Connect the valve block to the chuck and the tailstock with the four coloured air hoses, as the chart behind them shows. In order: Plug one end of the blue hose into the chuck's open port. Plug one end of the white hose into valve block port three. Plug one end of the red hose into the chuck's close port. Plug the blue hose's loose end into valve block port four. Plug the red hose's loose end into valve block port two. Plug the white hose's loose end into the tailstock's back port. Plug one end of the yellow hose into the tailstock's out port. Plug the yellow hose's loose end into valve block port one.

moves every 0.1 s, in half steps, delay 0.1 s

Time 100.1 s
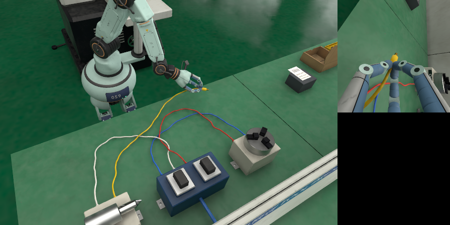C548 R548709482584555499526458413001t500489647i505502645m492506647e463594495

R479494427500534494500
R477500419500536494500
R476504415498536492500
R471508408498536492500
R472510404498536492500
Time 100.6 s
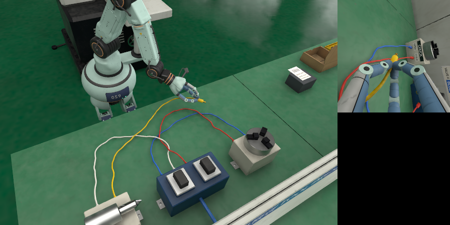C548 R541708460582549472494457410001t500489647i505502645m492506647e461595492

R476512403496536493500
R478516402496536493500
R480518402496536493500
R483520405496536493500
R487524406496536495500
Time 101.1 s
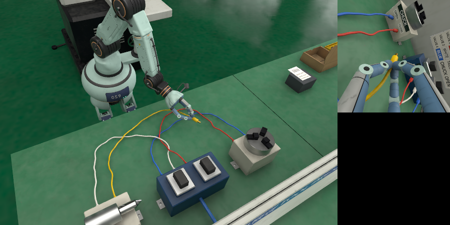C548 R534712432571543444463456418001t500489647i505502645m492506647e465601484

R491528406496536495500t500506497
R498534408494536495500
R505540410495536497500
R512540425497530499500
R517538440499526498500
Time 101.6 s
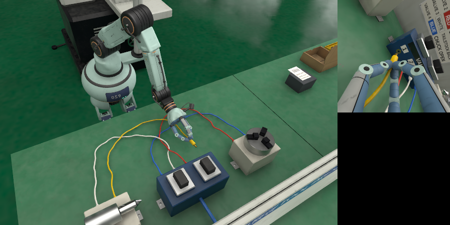C548 R532721407551538423437455437001t500489647i505502645m492506647e473613475

R517530461499518498500
R514522477500512500500
R509510489
hold
hold
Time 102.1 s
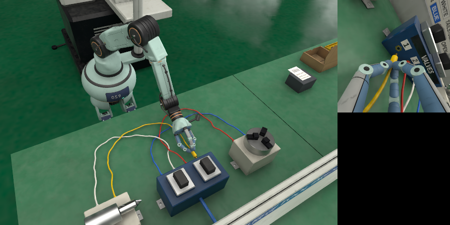C548 R534727399541538417430455445001t500489647i505502645m492506647e480623471

hold
R505500496497500497500
R510502491492500496500
R511502488493500498500
R510500486495500497500
R507500489
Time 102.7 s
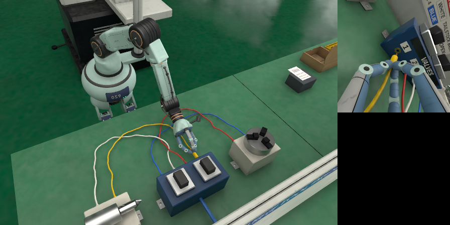C548 R536727397542534416429454447001t500489647i505502645m492506647e481625470

R506502492
hold
hold
hold
R499498498
hold
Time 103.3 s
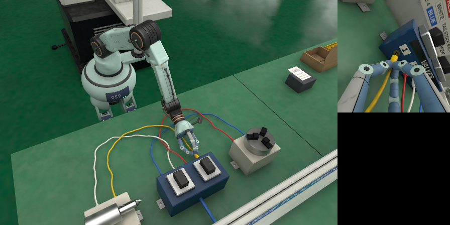C548 R537727395542533415428454447001t500489647i505502645m492506647e481627470

R503498495
R503500491
R507500487497500499500
R507500487495500497500
R507500489492500496500
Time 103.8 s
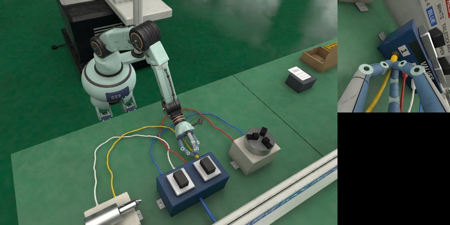C548 R538727393542532415428454447001t500489647i505502645m492506647e481627469

R508500487490500495500
R511500482492500496500
R512498479
R515498474
R516500470m509493495
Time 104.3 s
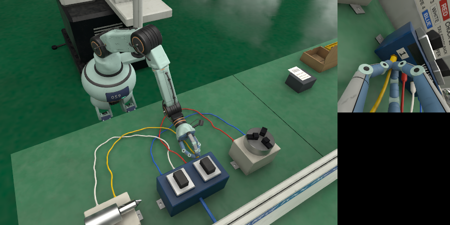C548 R539727391543526413427453450001t500490646i504502645m491507647e483631468

R513500475
R511500476
hold
R505508488
R491506511t500506498i495497497m508491495
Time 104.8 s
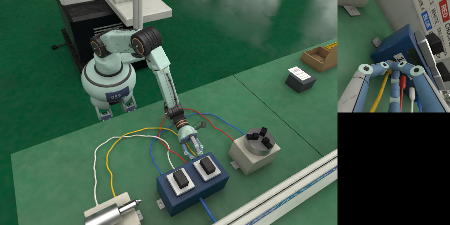C548 R542726387543525413427453450000t500490646i504502645m494508647e483632467

R483506524t500507497i494497496m509490494
R484506522t500509496i492496495m510490493
R488506516t500510495i491496495m511490492
Rt500508496i492496495m510490493
Rt500504500i499501502m503495500
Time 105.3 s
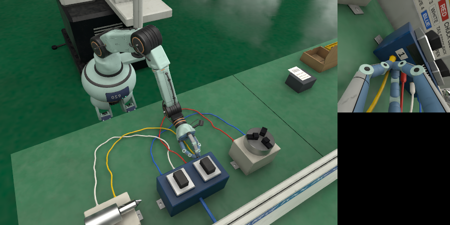C548 R539726391543526413427453450000t500491646i504501644m494506647e483631468

Rm501497500
Rt500505500i498500502m499498500
Rt500496499i506504500m496500498
Rt500490498i510506499m491503497
R500498500m490504497
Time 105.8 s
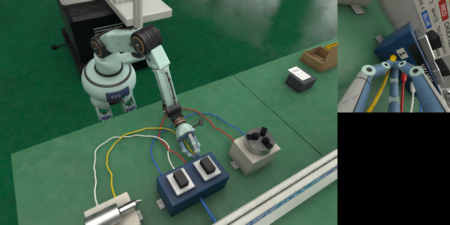C548 R539726392543526413427453450001t500491648i505503647m492506648e483631468

R500496500t500494500i507504500m492503499
Rt500499501m498501501
hold
Rt500501500
hold
Rm501500500
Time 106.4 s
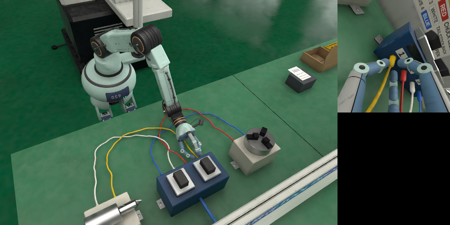C548 R539726391543526413427453450019t500483647i515509646m484509646e483630468

R500496500
R497484505505500503500
R493468511512500505500t500494500i506503500m495503500
R487454519517500507500t500485500i513507500m488507500
R486446528518500511500m488507500
R482446535518500509500t500491500
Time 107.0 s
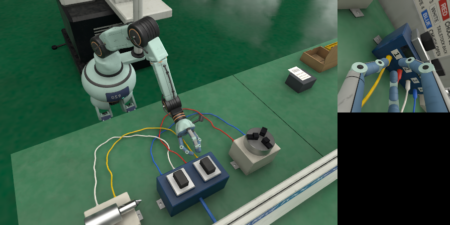C548 R537720394542533415428455447028t500477647i519511646m481511646e479621472

R478448538517500507500
R477450541515500508500
R475452541515500508500
R475454541513500508500
R477454541513500507500
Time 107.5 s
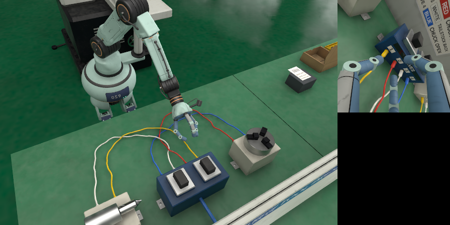C548 R532706404539549422432458440048t500468647i528516646m472516646e467603483

R480460538512500505500
R484468530510500505500
R488478521508500504500
R492484513505500503500
hold
